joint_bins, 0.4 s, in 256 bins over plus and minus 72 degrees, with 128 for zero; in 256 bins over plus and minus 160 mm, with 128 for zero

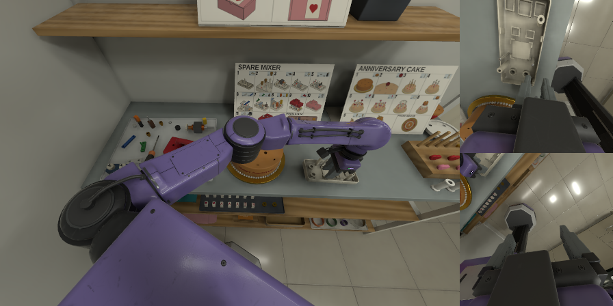R joints 164 73 56 118 8 -151 109, 341 -319 375, 0 0 -100, 0 -100 0, 94. L joints 88 -16 85 41 -55 -103 25, 547 -124 89, -1 0 -100, -90 -45 1, 24. Torso joints 780. Base. Head 31 55. Camera 112 37 625, 49 29 -82, 52 -86 0

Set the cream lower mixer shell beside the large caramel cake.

128 128 128 128 128 128 128 255 128 128 127 128 128 129 127 64 128 128 128 128 128 128
